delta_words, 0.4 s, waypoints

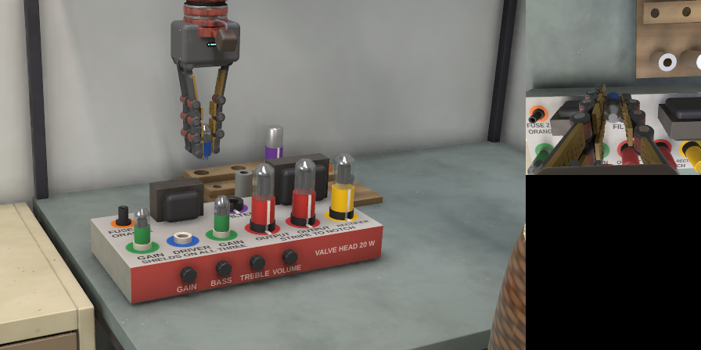R -77 358 1233, 0 100 0, 89 0 46, 19. Base. Camera 505, 1 32 95, 100 -3 0

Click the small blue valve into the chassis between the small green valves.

R left 14 down 3 near 144 cw 1 close 9 B500500500
